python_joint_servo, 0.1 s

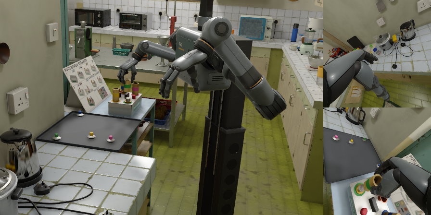R joints -51 27 50 136 75 -72 -26, 238 -520 210, 1 0 -100, 100 9 1, 33, tips 16 21 123, 26 70 125, 6 70 125, -14 42 56. L joints -13 63 55 131 81 -102 16, 381 471 457, 0 0 -100, -100 0 0, 96, tips 17 13 122, 29 -106 123, 6 -107 125, -18 -107 121. Torso joints 799. Base. Camera 879 1476 791, -38 -87 -33, -92 38 5
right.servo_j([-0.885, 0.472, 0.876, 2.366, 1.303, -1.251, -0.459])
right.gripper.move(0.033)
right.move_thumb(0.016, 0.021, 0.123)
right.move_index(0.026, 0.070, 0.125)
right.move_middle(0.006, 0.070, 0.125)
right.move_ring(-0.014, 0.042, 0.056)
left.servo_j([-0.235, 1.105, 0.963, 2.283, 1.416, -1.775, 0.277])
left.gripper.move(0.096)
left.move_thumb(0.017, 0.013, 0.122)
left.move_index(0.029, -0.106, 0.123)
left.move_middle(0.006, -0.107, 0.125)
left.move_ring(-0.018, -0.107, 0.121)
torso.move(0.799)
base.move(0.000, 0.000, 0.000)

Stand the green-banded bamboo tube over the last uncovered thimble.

right.servo_j([-0.860, 0.411, 0.832, 2.369, 1.238, -1.263, -0.486])
right.gripper.move(0.018)
right.move_thumb(0.018, 0.040, 0.119)
right.move_index(0.025, 0.061, 0.123)
right.move_middle(0.006, 0.060, 0.122)
right.move_ring(-0.013, 0.043, 0.056)
left.servo_j([-0.235, 1.105, 0.965, 2.284, 1.417, -1.776, 0.278])
